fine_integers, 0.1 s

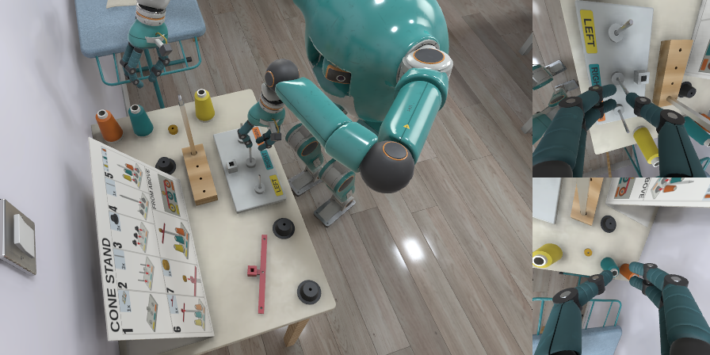R 592 -181 251, 37 4 -93, 93 5 37, 22, tips 0 -20 145, 12 19 146, -12 19 147. L 435 47 108, 24 -10 -97, 88 -39 26, 12, tips 0 15 145, 12 -15 147, -12 -14 146. Base. Camera 784 523 964, -31 -38 -87, -79 61 2
59248,-18057,25092,19635,20889,4248,2222,0,-2034,14531,1152,1879,14641,-1151,1917,14699,43545,4712,10822,24476,15893,2160,1239,0,1514,14539,1152,-1481,14693,-1152,-1390,14643,0,0,0

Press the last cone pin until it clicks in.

59292,-18040,25068,19637,20889,4242,2263,0,-2038,14526,1151,1900,14685,-1151,1927,14694,43564,4939,10020,24543,15931,2102,1328,0,1618,14547,1151,-1573,14720,-1152,-1351,14671,14,3,-1
